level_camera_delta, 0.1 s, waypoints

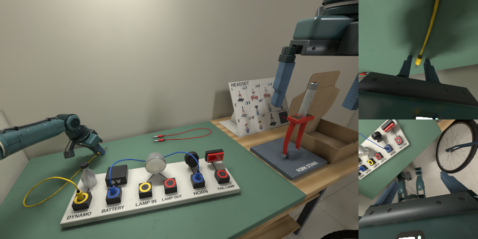R 233 90 254, 0 100 1, 100 0 -10, 110. L -365 442 563, 14 91 40, -94 -1 34, 31. Base. Head 6 27. Camera 462, 0 45 89, 100 0 0

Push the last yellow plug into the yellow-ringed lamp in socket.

R500500500499500500500 L500503501500500500500 B500500500
